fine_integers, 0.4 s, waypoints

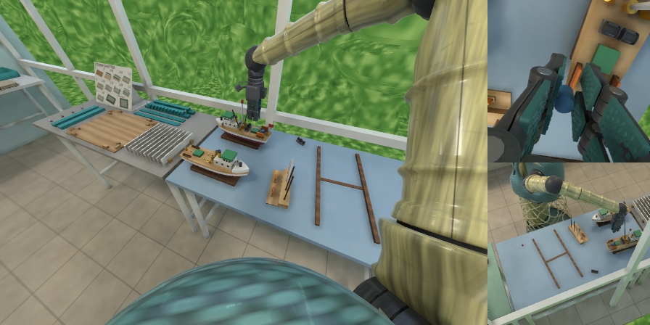R 821 -177 1019, 1 0 -100, 83 -55 1, 18. Base. Camera 130 -14 1407, 70 -12 -71, -16 -99 0
82126,-17699,101940,27599,14843,109,1778,0,0,0

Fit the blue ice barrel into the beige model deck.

76159,-4248,101928,27654,14882,53,50,4,1,1
